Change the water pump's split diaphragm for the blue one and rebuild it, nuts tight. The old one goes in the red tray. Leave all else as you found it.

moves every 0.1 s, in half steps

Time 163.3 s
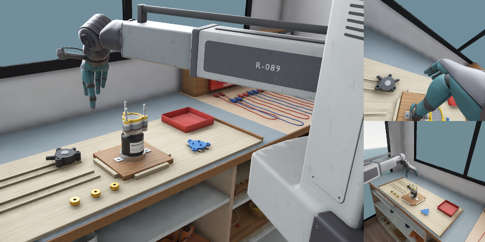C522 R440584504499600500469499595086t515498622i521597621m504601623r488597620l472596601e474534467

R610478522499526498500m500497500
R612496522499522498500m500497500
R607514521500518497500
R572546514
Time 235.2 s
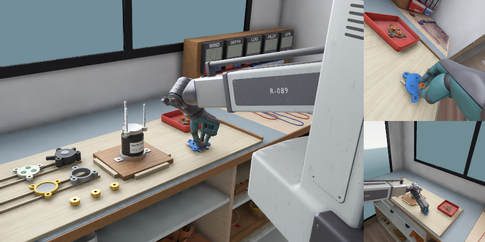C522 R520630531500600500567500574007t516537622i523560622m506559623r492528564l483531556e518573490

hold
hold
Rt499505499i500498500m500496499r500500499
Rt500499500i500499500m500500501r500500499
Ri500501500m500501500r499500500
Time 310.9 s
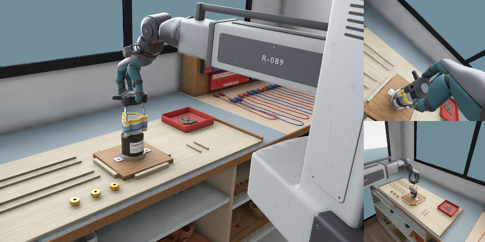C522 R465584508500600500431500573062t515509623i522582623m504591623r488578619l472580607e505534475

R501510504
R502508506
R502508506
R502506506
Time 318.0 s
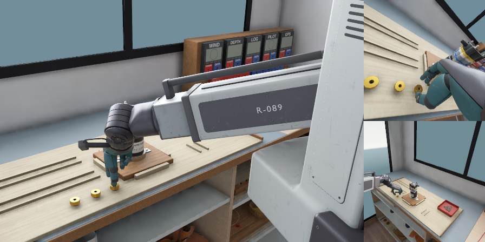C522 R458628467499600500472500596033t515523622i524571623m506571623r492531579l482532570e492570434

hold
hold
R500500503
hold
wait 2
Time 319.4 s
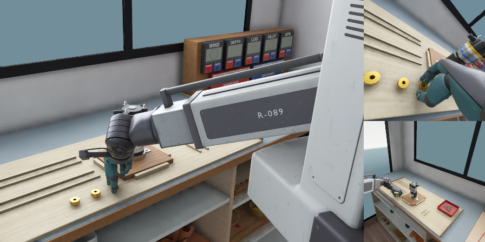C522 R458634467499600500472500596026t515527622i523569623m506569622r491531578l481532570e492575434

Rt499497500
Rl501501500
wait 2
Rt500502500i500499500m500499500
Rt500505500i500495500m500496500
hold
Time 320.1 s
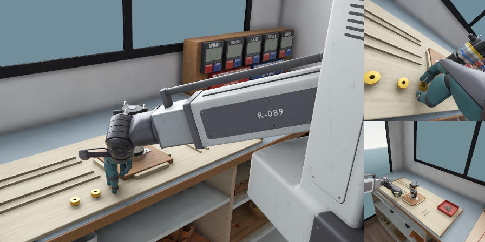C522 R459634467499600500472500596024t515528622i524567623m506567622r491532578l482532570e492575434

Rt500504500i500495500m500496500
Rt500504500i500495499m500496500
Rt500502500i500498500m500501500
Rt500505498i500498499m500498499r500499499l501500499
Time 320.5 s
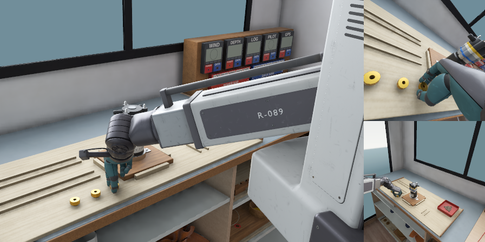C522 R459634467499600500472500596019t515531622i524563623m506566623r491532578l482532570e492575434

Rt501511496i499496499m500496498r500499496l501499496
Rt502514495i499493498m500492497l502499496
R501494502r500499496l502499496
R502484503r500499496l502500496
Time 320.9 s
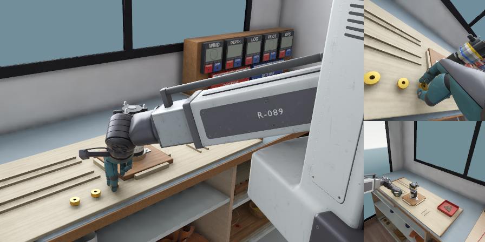C522 R459633467499600500472500596016t515533621i524562622m506565622r492531574l483531566e492575434

R502474503499496498500t501512496r500499496l501499496
R501458504499490498500r500499496l501499496
R501442504500482500500r500499496l500499496
R501426509500470500500
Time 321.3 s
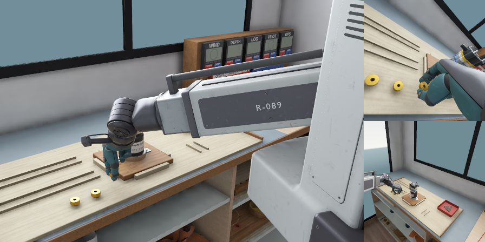C522 R459623467500600500463500593016t515533621i524562622m506565622r492529570l484530560e494567435

R502412513500460500500r500499496l500500497
R501404519500452500500r500499496
R503402525500446500500
R503404532498442501500r500500496l500501499
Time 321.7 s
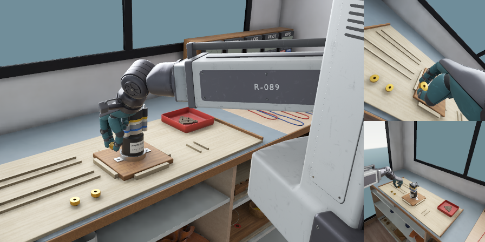C522 R459603471500600500432500574016t515533621i524562622m506565622r492528567l483530558e501551441

R504408536498438501500
R503412545500436500500
R503416552500436500500
R505424561499436498500
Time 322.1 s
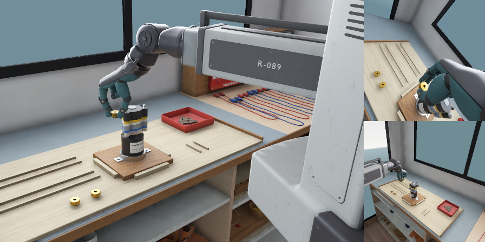C522 R459584480500600500407500536016t515533621i524562622m506565622r492529565l483531557e506536457

R505430568499436498500
R505440578497436500500
R504450588498438501500
R507468599500442500500
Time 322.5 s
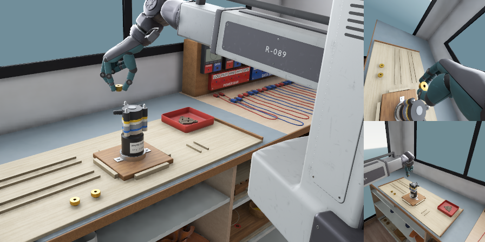C522 R460572497500600500400500491016t515533621i524562622m506565622r492529565l483531557e505525483

R507490601500446500500
R506518590499456498500
R503540572499464498500
R502550543500476500500
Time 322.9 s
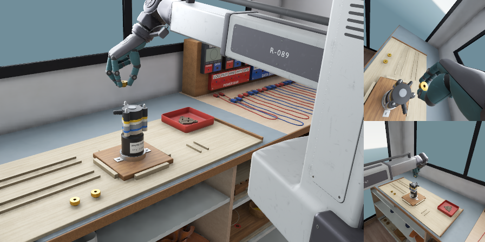C522 R460577514500600500408500461016t515533621i524562622m506565622r492529565l483531557e501527508

R502544520500488500500
R505532506500496500500
R504520502500498500500
R501510502
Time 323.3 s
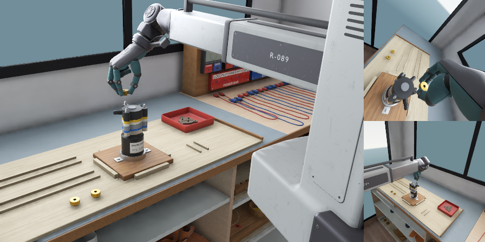C522 R460583515500600500409500458016t515533621i524562622m506565622r492529565l483531557e500533512

hold
hold
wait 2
R504508499
R507518500
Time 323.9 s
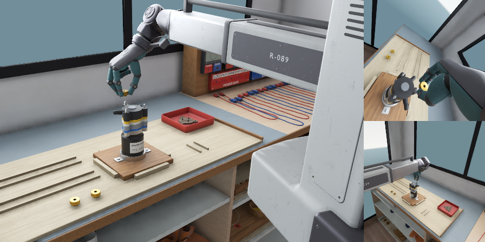C522 R460584515500600500409500458016t515533621i524562622m506565622r492529565l483531557e500534512

R506520501
R504514502
R501510502
R498508501
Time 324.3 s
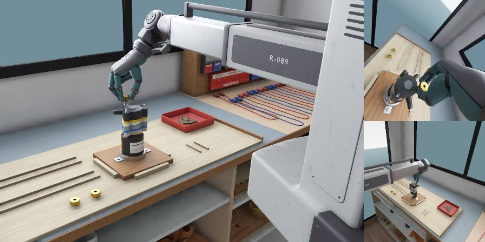C522 R461587515500600500409500458016t515533621i524562622m506565622r492529565l483531557e500537512

R497506502
R498506501
R501506502
R501506502
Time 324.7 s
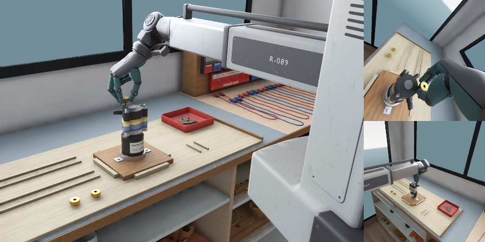C522 R461589515500600500409500458016t515532621i524562622m506565622r492529565l483531557e500538512

hold
hold
hold
R500502503500506500500
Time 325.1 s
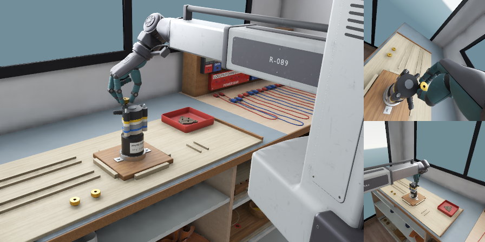C522 R461589515500600500409500458016t515532622i524561622m506564622r492529565l483531557e500539512

R500504503500514500500
R500504503501528502500
R500504503501544502500
R498504504500572500500
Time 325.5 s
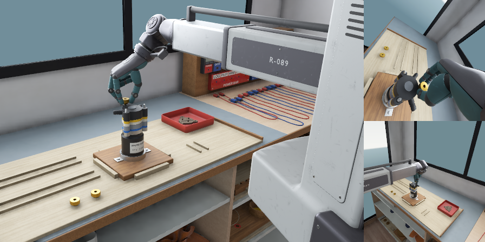C522 R460590515500600500403500476015t515532622i524561622m506564622r492529565l483531557e503539507

R498504504500596500500
R498504504502608499500
R499504506503612500500
R499502506503612500500
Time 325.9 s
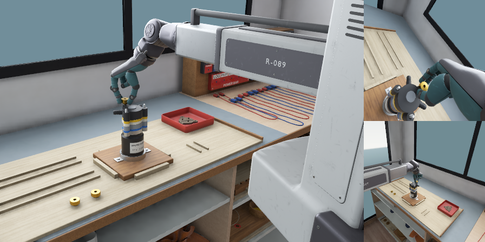C522 R460590515501600499412501547015t515532621i524561622m506564622r492529565l483531557e503539489

R501502504503612500500
R499502506503610500500
R501500504504610499500
R502500506504612499500
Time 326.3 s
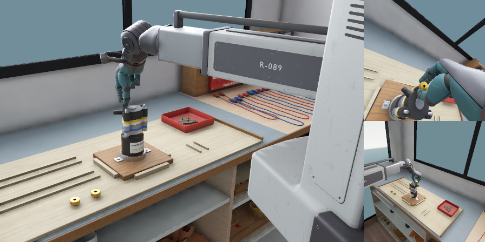C522 R460590515500600499472501596015t515532621i524561622m506565622r492529565l483531557e491539476

R502500506503612500500
R502500506503610500500
R501500504502610499500
R502498503500612497500
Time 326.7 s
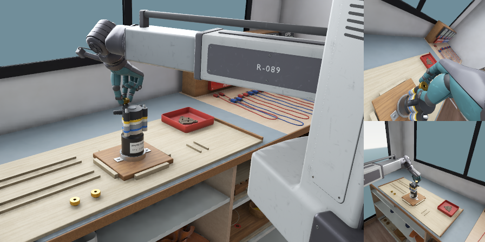C522 R460590516499600500550501587015t515532621i524561622m506565622r492529565l483531557e471539477

R502498503499610498500
R502500503500610500500
R503498500499602498500
R503498500499564498500
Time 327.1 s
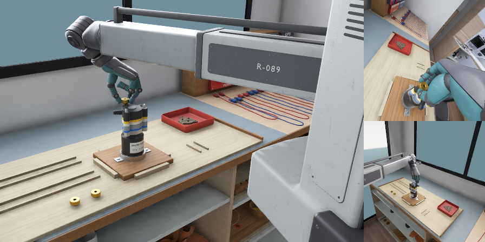C522 R460590516499600501597501526016t515533621i524562622m506565622r492529565l483531557e455539492

R503498500499524498500
hold
hold
R501500502500494500500t501509497i499495499m500494498
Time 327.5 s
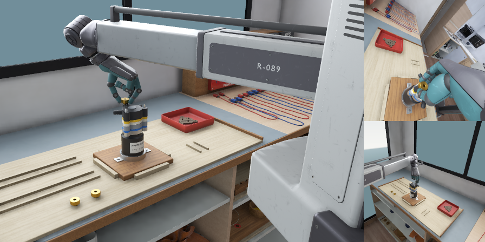C522 R460590516500600500599500515016t516533621i524562622m506565622r492529565l483531557e454539495

R501500502500482500500t500503499i500499500m500498499r500500499
R501498502498442501500t500499500i500501500m500501500r500500499
R501500502498402501500r499500500
R500500500500380500500t500499500m500501500r499500500
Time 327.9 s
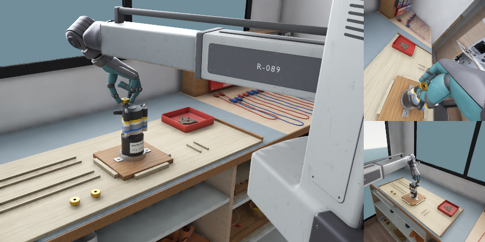C522 R460590516500600499586501551019t517531622i524563623m506567622r492529565l483531557e459539486

R502498499502376499500t499499500i500501500m500501500r500500499
R503498500500376500500t499498500i500503500m500502500r501500500
R503500500500374500500i500502500
R503500500501374502500m500501500
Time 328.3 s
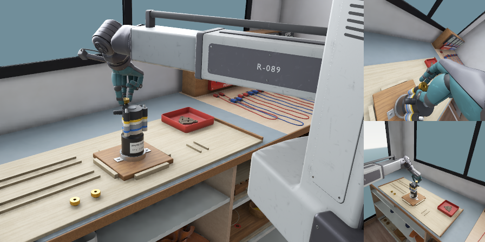C522 R460590516501600499513501599023t516529622i524565622m506569622r493529565l483531557e480539475

R503500500500376503500m500499500
R503498500500378503500t499498500i500501500r499500503l500500502
R504498502500380503500i500502500r499499505l500500508
R505498504500380503500i500503500m500501500r499502509l499500506
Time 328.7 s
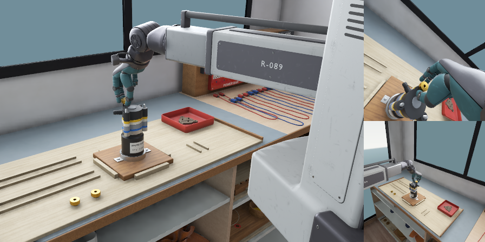C522 R460590515502600499432502573024t515528622i524566622m506568622r492528568l483531559e499539482

R504498505500380503500l499501508
R504498505498380504500r500502505
R502496503498378504500r500501504l500501506
R502496503497376502500r500501503l500501504
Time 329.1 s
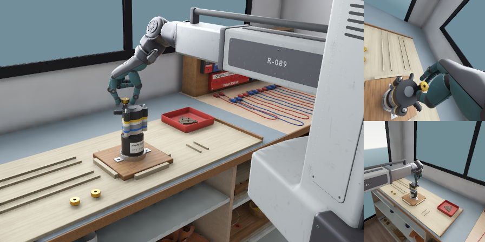C522 R460590515501600500400501496026t515527622i524568622m506569623r492530576l482532567e504539502

R504498505498374501500l500501503
R505498506498376501500
R502498506497376500500
R502496506496376498500
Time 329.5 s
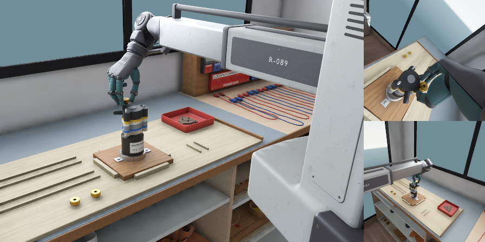C522 R461590516500600501441501419027t515527622i524568622m506569623r492531578l482533570e490539521

R502496506496380498500
R501496504497416500500
R500498503497464500500
hold
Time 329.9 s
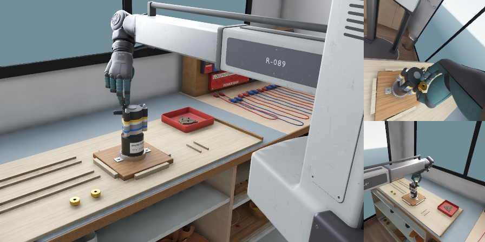C522 R461590516499600500497500400027t515527622i524568622m506569623r492531578l482533570e475539526

hold
Ri500502500
Rt500504500i500499500m500496500
R503500500500502500500i500495500
R504500502500504500500t500504500i500492500m500496500
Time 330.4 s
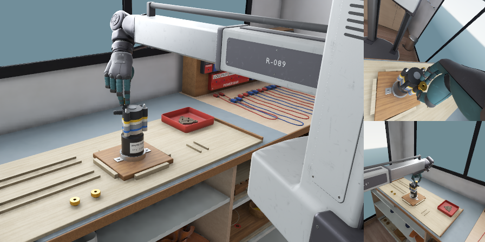C522 R461590516500600500497500400022t515529622i524567623m506566623r492531578l482533570e475539526

R502500503500506500500t500501500i500498500m500496500
R501500502500508500500t500499500i500497500m500501500
R501500502500510500500t500503499i499500500m500498499
R503500500500520500500t501509497i499497499m500496498r500499497l501499498
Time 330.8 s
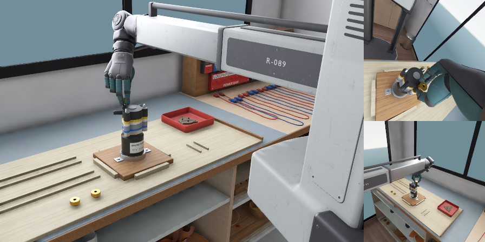C522 R461590516500600500491500400020t515529622i524564623m506566623r492531578l482533570e476539526

R503500500501558502500t502513496i499495499m500493498r500499496l501499496
R502500499503598500500t502509497i499496499m500495498r500499496l502499496
R502500499501618502500t502509497i499496499r500499496l502500496
R502500499501620502500t502511497i499495499m499495498r500499496l501500496
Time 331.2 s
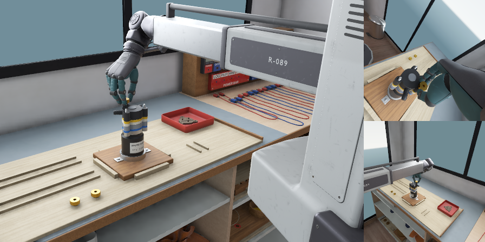C522 R460590516501600500436501423018t515531621i524563622m507564622r492530574l483532565e491539521

R500500500501622502500t502513496i499495499m499495498r500499496l501499496
R500500500501622502500i499494499m500494498r500499496l501499496
R500500500502622503500r500499496l501500496
R498500501504622502500t501513496r500499496l500500497
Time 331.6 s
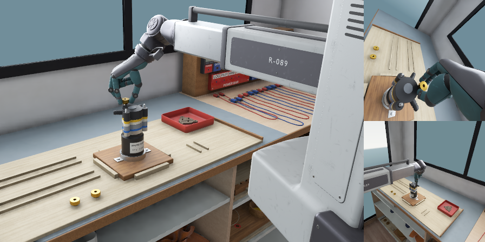C522 R460590516501600499400501500017t515531621i524563623m506564622r492529570l484531560e504539501

R498500501503620500500r500499496l500500497
R500500503503618500500r500500496
R500500503503616500500
R498498504504616499500
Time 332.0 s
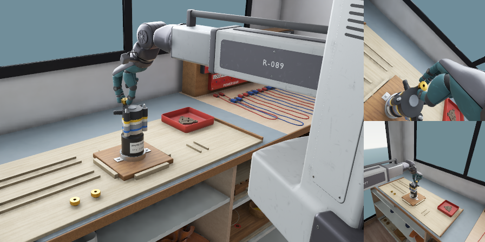C522 R460590515500600498435502576017t514532621i524563623m507564622r492528566l483531557e500539482

R499498506504618499500r500500497
R499498506504622499500
R499498506504622499500
R499496506503624498500
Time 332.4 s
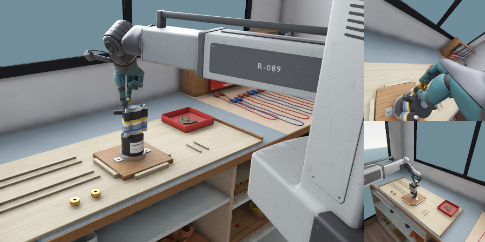C522 R460590516499600499515501599017t514531621i524563623m507564622r492528565l483531556e480539475

R501496504502624499500
R501496504502622499500t504514495
R502496506500622497500
R502496503499620498500
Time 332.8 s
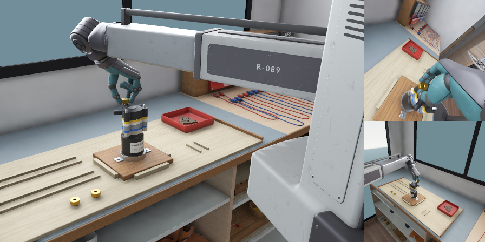C522 R460590516499600501586501550017t514532621i524563623m507565622r492528564l483531556e460539486

R502496503499582498500
R502496503498534497500
R502496503499508498500
hold
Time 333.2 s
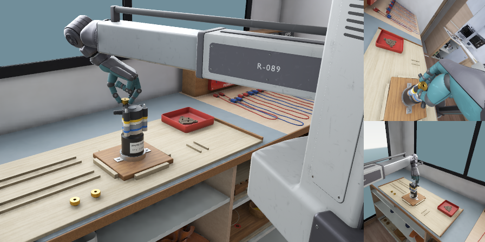C522 R460590516500600500599500516017t515532621i524563623m507565622r492528564l483531556e454539494

hold
R502496503499496498500t502511496m499494498
R502496503500484500500t501504499i500498500m500498500r500500499
R501498502500444500500t500499500i500501500m500501500r500499500l500499500
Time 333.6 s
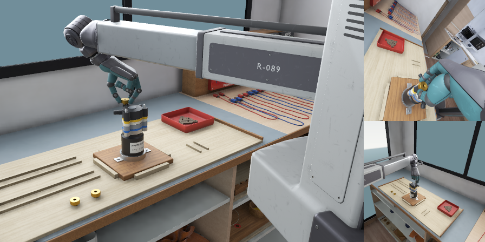C522 R460590516500600500598500521017t514531621i524563623m506565623r492528564l483531556e454539493

R501498502498402501500r499500500l500500499
R501498502499380498500i500502500r500500499l500501500
R500498500500376500500t500499500i500502500m500501500r500501500l500501500
R502500499500378500500t499499500i500503500m500503500l500500501
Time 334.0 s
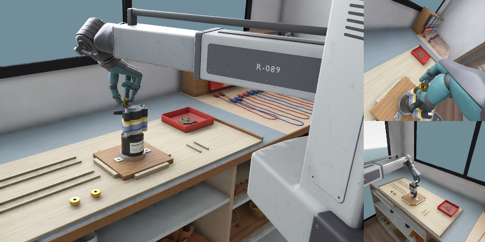C522 R460590516500600499554501584021t515529622i524565623m506566623r492528564l483531556e469539479

R503502500500376500500t499498500i500503500
R502502499500376500500i500502500m500501500
R503502498500378503500t499499499
R504500499498380504500
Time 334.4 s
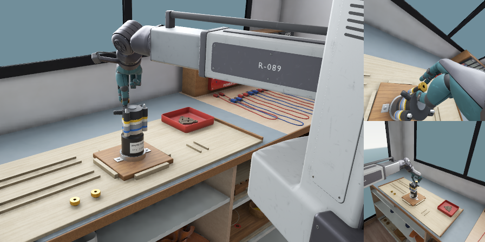C522 R460590516501600499469501595025t515527622i524567623m506568623r492529565l483531556e491539476

R504500502498380504500r500500503l500499504
R502500503498382501500t501500500i500501499r499501506l500500504
R504500502498382501500t501500501i500501500m500501500l500501509
R503498500497380502500l500501506
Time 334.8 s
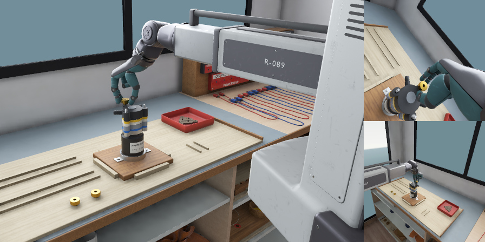C522 R460590516502600501408502538026t515527621i524568623m506568623r492529570l483531561e504539491

R501498502495378504500t500499501i500501500r500501503l500500506
R502498503495376504500r500501503l500500505
R502498503496376501500r500501503
R502498503496376501500r500501503
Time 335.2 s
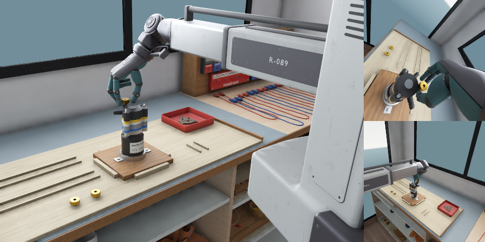C522 R461590516500600502412501452028t515526622i524569623m506569623r492531575l482531567e499539513

R501498504494376499500r500501503l500501502
R501498504496376498500l500501502
R501498504496380498500l500501502
R501496502496416498500l500501502
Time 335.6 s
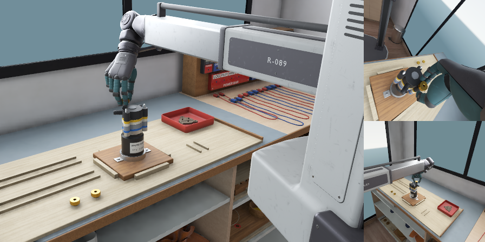C522 R461590516499600501481501402028t515526622i524569623m506569623r492532578l482532569e479539525

R501496502496464498500
hold
R501500502
hold
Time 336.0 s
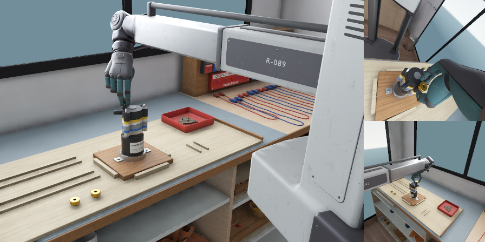C522 R461590516500600500497500400028t515526622i524569623m506569623r492532578l482532570e475539526

hold
Rt500504500i500498500m500498500
R501500502500502500500t500506500i500496500m500496500
Ri500496500m500496500
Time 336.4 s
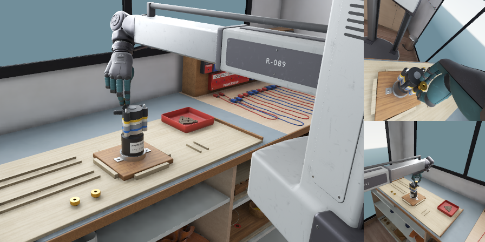C522 R461590516500600500496500400021t515530622i524566623m506566623r492532578l482532570e475539526

R503498500500504500500t500505500i500496500m500496500
R503498500500504500500t500500499i500496500m500498500
R501500502500506500500t501506498i499499500m500498499r500499499
R501500502500512500500t502512496i499497499m500495498r500499496l501499497
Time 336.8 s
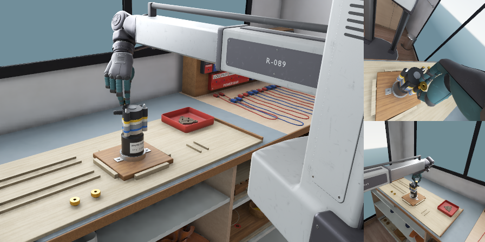C522 R461590516500600500492500400019t515531622i524564623m506565623r492531578l482532570e476539526

R503500500500522500500t502516494i499495498m500493497l502499496
R503500500501558502500t502515495i499494498r500499496
R502500499501596502500i499494498m499492497r500499496l502500496
R502500499501618502500i499494499r500499496l501499496
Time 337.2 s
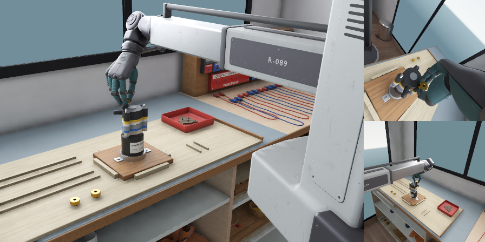C522 R461590516500600500445500416016t515532622i523563622m506565622r492530574l483531565e486539524

R502500499501622502500t501514495r500499496l501499496
R500500500501622502500r500499496l501499496
R498500501501622502500r500499496l501500497
R498500501503622500500r500499496
